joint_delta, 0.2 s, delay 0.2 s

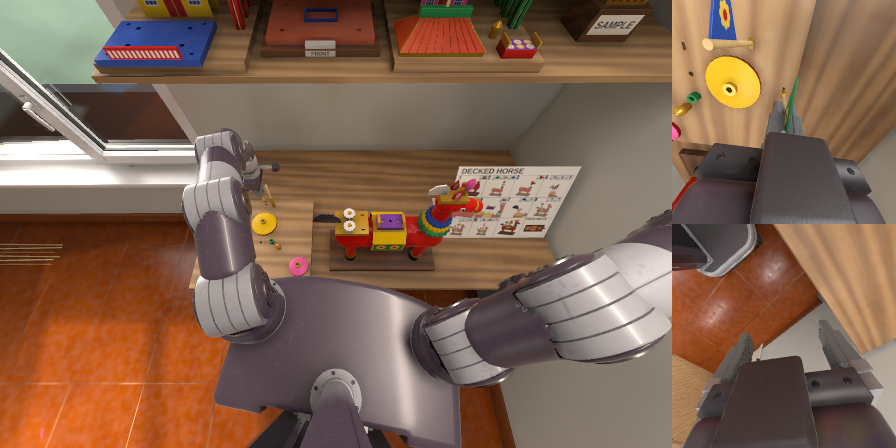R joints 57 25 43 109 12 3 -137, 218 -424 211, 2 -1 -100, 93 -36 2, 94. L joints 25 73 18 51 0 37 75, 520 402 120, 1 1 -100, 98 17 1, 6. Torso joints 866. Base. Camera 6 11 962, 45 8 -89, 17 -99 0

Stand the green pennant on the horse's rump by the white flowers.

R501499501500500500499500 L509345558633500463491497 B500500500
